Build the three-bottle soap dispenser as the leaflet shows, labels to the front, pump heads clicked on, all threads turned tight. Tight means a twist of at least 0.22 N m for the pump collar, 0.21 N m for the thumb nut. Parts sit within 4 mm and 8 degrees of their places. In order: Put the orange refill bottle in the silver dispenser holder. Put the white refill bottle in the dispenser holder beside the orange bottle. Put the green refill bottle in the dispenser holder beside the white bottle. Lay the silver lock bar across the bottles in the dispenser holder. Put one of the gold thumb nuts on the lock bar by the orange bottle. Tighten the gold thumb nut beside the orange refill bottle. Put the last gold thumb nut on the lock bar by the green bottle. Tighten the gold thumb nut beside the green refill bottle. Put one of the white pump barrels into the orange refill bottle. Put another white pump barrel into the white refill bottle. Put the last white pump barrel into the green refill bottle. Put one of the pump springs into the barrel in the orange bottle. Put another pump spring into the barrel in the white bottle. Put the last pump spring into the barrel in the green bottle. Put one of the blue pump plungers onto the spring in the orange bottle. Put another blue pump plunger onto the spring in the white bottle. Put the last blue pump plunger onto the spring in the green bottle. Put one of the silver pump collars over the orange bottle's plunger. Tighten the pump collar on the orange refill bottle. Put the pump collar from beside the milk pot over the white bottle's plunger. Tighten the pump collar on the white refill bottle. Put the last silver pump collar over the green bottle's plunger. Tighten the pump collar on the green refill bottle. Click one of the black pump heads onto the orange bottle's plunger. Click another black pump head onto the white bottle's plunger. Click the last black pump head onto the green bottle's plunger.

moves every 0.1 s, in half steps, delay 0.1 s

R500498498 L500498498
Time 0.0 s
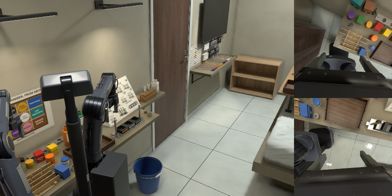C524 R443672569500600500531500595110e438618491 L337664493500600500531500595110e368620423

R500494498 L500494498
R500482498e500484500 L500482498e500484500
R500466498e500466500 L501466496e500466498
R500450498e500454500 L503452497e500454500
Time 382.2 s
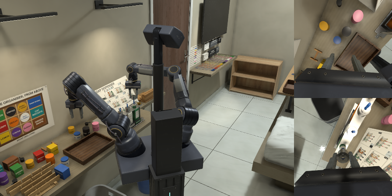C524 R469692677500600499400500506037e542635647 L377699618501600500599499486055e402611550

R503510497
R504510499
R504510499
R502510498
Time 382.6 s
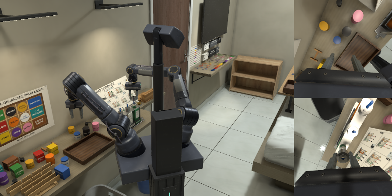C524 R469694677500600500400500506037e542635647 L377699618501600500599499486055e402611550

R503510497
R502510498
R502510498
R502512498
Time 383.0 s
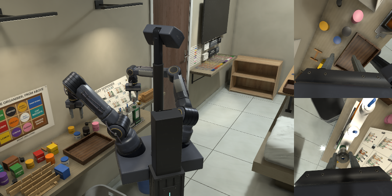C524 R469696677500600500400500506037e542636647 L377699618501600500599499486055e402611550

R502512498
R502510498
R502510498
R502510498
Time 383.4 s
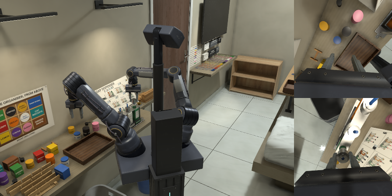C524 R469699677500600500400500506037e542637648 L377699618501600500599499486055e402611550

R502512498
R502512498
R502510498
R502510498
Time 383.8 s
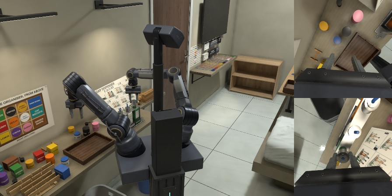C524 R469702677500600500400500506037e542638648 L377699618501600500599499486055e402611550

R504510499
R504510499
R504510499
R502508498
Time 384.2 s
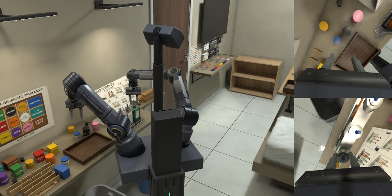C524 R469704677500600500400500506037e542639649 L377699618501600500599499486055e402611550

R502506498
R502504498
hold
hold
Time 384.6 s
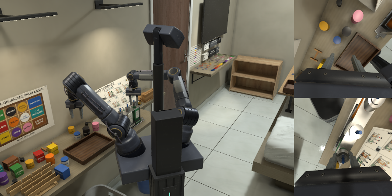C524 R469705677500600500400500506037e542639649 L377699618501600500599499486055e402611550

R502500498500544502500
R502500498500586502500e497492495
R502500498500608500500
R500500498500610500500
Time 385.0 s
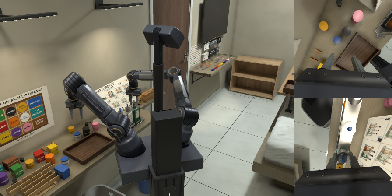C524 R469705677500600500409500542037e542638648 L377699618501600500599499486055e402611550

R502500498500612500500e492486490
R502500498502610500500
R502500498502612502500
R502500498502610502500
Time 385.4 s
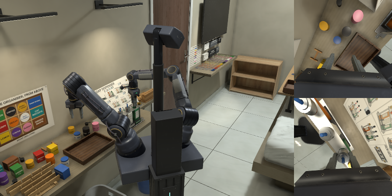C524 R469705677500600500466500594037e541635646 L377699618501600500599499486055e402611550

R502500498500610502500e492486492
R502500498500610500500
R502500498500610500500
R502500498502610500500
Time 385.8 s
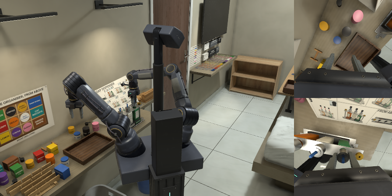C524 R469705677500600500542500591037e539631644 L377699618501600500599499486055e402611550

R502500498502608500500e490488488
R502500498502612500500
R502500500502612500500
R502500500500610500500
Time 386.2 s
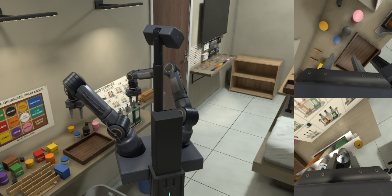C524 R469705676500600500594500535037e537628641 L377699618501600500599499486055e402611550

R502500498502610500500
R502500498502608500500e488486487
R502500498502608500500
R504500501500612500500
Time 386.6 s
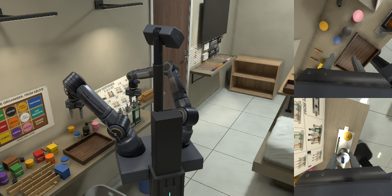C524 R469706676500600500592500460037e534624637 L377699618501600500599499486055e402611550

R502500498502610500500
R502500498502610500500
R502500498502608500500
R502500500500600500500e484496488
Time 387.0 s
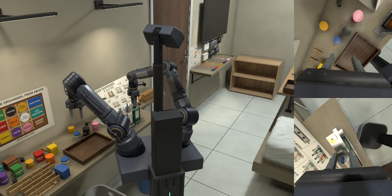C524 R469706676500600500537500407037e530621633 L377699618501600500599499486055e402611550

R502500500500568500500
hold
R502500498
hold
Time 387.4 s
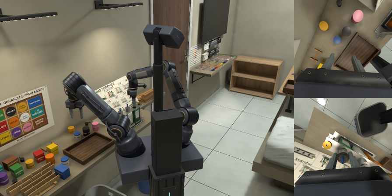C524 R469706677500600500498500400037e528620632 L377699618501600500599499486055e402611550

R502500498500500500510
hold
hold
hold
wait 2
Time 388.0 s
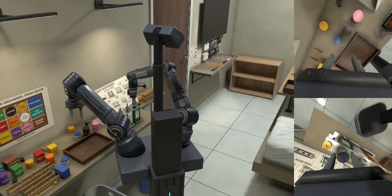C524 R469706677500600500498500400047e528620632 L377699618501600500599499486055e402611550

R502498498502492500500
R502498498502456500500
R502498498500414500500
R502498498500390500500
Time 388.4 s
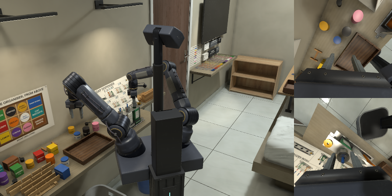C524 R469706677500600501518501402047e528620632 L377699618501600500599499486055e402611550

R502498498500388500500
R502498498500386500500e520518523
R502500498500386500500
R504500499500388500500
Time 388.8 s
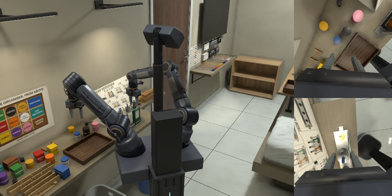C524 R469706677500600500583500444047e532623635 L377699618501600500599499486055e402611550

R502500498500384500500
R502498498500384500500
R502498498500388500500e514522521
R502498498500388500500
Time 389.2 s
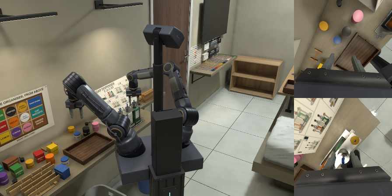C524 R469706677500600500598500522047e535626639 L377699618501600500599499486055e402611550

R502500498500386500500
R502498498500384498500
R503498497500386500500
R502498498500388500500e513522517
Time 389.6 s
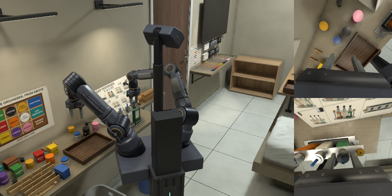C524 R469706677500600500551500586047e538629642 L377699618501600500599499486055e402611550

R502500498500388500500
R502500498500386500500
R502498498500386500500
R502498498500386500500e510522512
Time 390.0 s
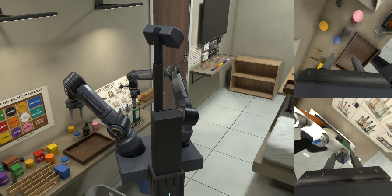C524 R469706677500600500474500597047e540633645 L377699618501600500599499486055e402611550

R502498498502386500500
R502500498502388500500
R502498498500386500500e505522513
R502498498500386500500
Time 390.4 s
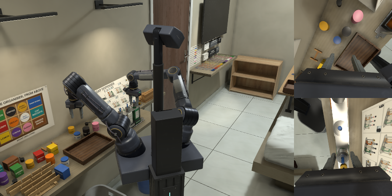C524 R469706677500600500413500549047e542637648 L377699618501600500599499486055e402611550

R502500498500384500500
R503500497500384500500e504522509
R502498498500394500500
R502498498500432500500
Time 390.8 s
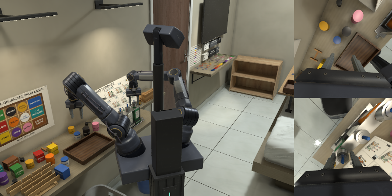C524 R469706676500600500404500471047e543641650 L377699618501600500599499486055e402611550

R502498498500472500500
hold
R502498498502500500460
R502498498502500500460
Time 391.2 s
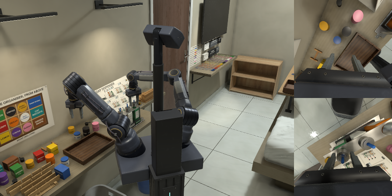C524 R469706677500600500413500451047e543642650 L377699618501600500599499486055e402611550

R502498498500500500460
hold
R502500498500500500462
hold
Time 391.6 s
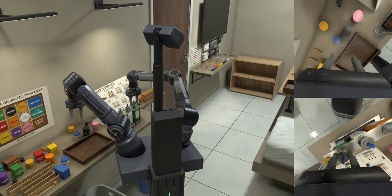C524 R469706677500600500413500451036e543642650 L377699618501600500599499486055e402611550

R504500499500508500500
R504500499500544500500
R502500498500584500500e499492496
R502500498500606500500
R502500498500612500500
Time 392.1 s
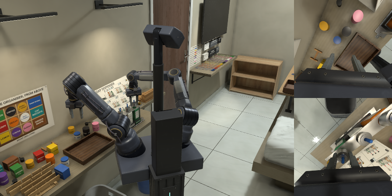C524 R469706677500600500402500478036e543641650 L377699618501600500599499486055e402611550

R502500498500612500500
R502500498500612500500e493486492
R502500498500612502500
R500500498502612500500
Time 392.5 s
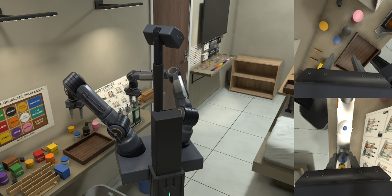C524 R469706677500600500416500554036e542637648 L377699618501600500599499486055e402611550

R500500498502614500500e490486490
R500500498500614502500
R502500500500612502500
R502500500502612502500
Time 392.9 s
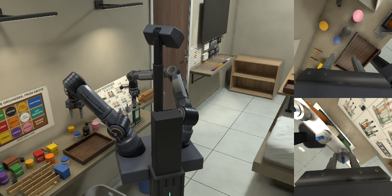C524 R469706676500600500479500598036e540634646 L377699618501600500599499486055e402611550

R502500498502612500500
R502500498502612500500e490486490
R502500500500612500500
R502500500500612500500
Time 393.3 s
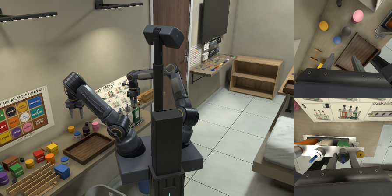C524 R469706676500600500555500583036e538630643 L377699618501600500599499486055e402611550

R502500498502614500500
R502500498502610500500
R502500498502610502500
R502500500502612502500e488488487
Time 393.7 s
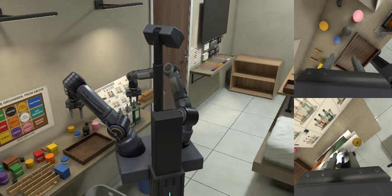C524 R469706676500600500598500520036e535626640 L377699618501600500599499486055e402611550

R502500500502610500500
R502500500500614500500
R502500500502614500500
R502500498502612500500
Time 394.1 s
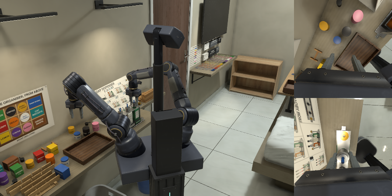C524 R469706677500600500583500444036e532624636 L377699618501600500599499486055e402611550

R502500498502610500500e486490487
R502500498502610500500
R502500498502614502500
R502500498502604500500
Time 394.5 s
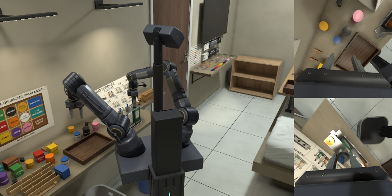C524 R469706677500600500518500402036e529621633 L377699618501600500599499486055e402611550

R502500500500568500500
R502500500500528500500
hold
R502500498502500500500
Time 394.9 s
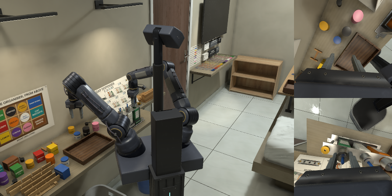C524 R469706677500600500469500405036e526620630 L377699618501600500599499486055e402611550

hold
hold
R502500498500500500511
hold
hold
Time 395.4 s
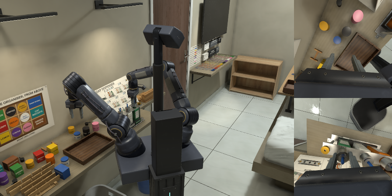C524 R469706677500600500469500405036e526620630 L377699618501600500599499486055e402611550

hold
R502498498
hold
R502498498502492500500
R502498498502456500500
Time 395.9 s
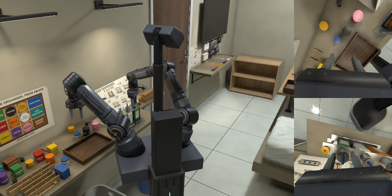C524 R469707677500600500469500405047e526620630 L377699618501600500599499486055e402611550

R502498498500414500500
R504498499500392500500e524514524
R504498501500388500500
R504498499500386500500
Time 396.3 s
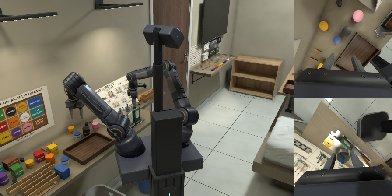C524 R469707677500600501528501404047e529621632 L377699618501600500599499486055e402611550

R502500498498386500500
R501500496498386500500
R502500498500388500500
R502498498500384500500e518520520
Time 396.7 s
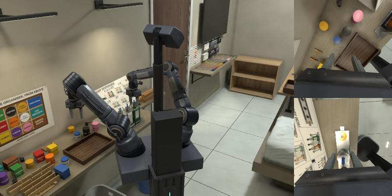C524 R469707677500600500589500453047e532623636 L377699618501600500599499486055e402611550

R502498498500386500500
R502498498500386500500
R502498498500384500500
R502500498500386500500
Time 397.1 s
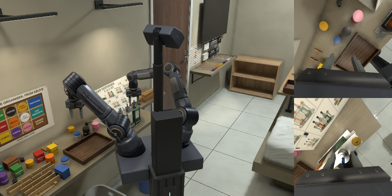C524 R469706677500600500595500532047e536627640 L377699618501600500599499486055e402611550

R502500498500388500500e512522519
R502498498500386500500
R502498498500388500500
R502498498500388500500
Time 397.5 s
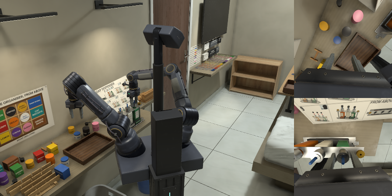C524 R469706677500600500543500590047e539630643 L377699618501600500599499486055e402611550

R502500498500386500500e511524517
R502498498500384500500
R502500498500386500500
R502498498502388500500
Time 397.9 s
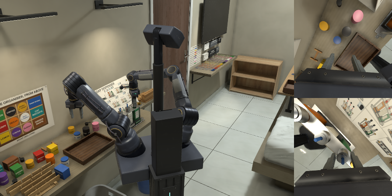C524 R469706677500600500464500593047e541634646 L377699618501600500599499486055e402611550

R502498498502388500500e507522514
R504498499500386500500
R502500498500384500500
R502500498500384500500
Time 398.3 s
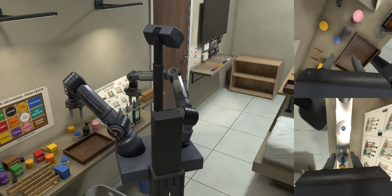C524 R469706677500600500408500539047e542638648 L377699618501600500599499486055e402611550

R502500498500394500500e504522511
R502498498500432500500
R502498498502474500500
hold
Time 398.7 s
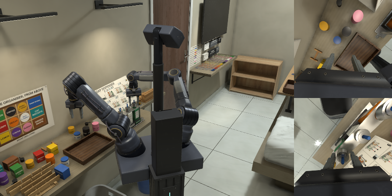C524 R469707677500600500402500480047e543642650 L377699618501600500599499486055e402611550

R502498498500500500460
R502498498500500500460
R502500498500500500460
R502498498500500500463
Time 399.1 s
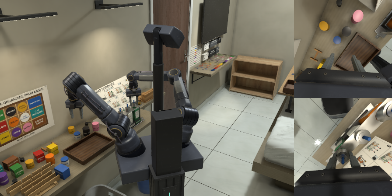C524 R469706677500600500402500479037e543642650 L377699618501600500599499486055e402611550

R502498498500508500500
R502500498500546500500
R502500498500586502500
R502500498500610502500e495486493
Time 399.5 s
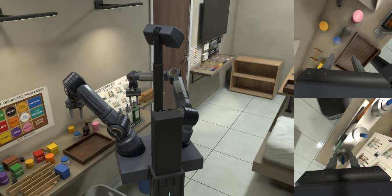C524 R469706677500600500400500500037e543641650 L377699618501600500599499486055e402611550

R502500498500614500500
R502500498500616500500
R502500498500614500500e494486490
R500500498500614500500
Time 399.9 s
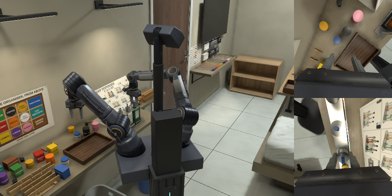C524 R469707677500600500430500571037e542637648 L377699618501600500599499486055e402611550

R500500498500616500500
R500500498502616502500
R502500498502614502500e494484489
R502500498502614502500
